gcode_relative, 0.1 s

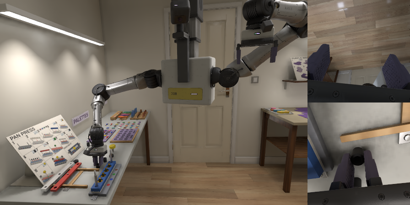R 400 -437 806, 15 6 -99, 36 -93 0, 21. L 342 336 1347, 0 0 -100, 0 -100 0, 94. Base. Camera 1069 288 1333, -88 -44 -19, -44 90 -5

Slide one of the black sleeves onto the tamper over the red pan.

T1 G91 G1 X0.7 Y0.7 Z10.0 A0.0 B0.0 C0.0 S16.0
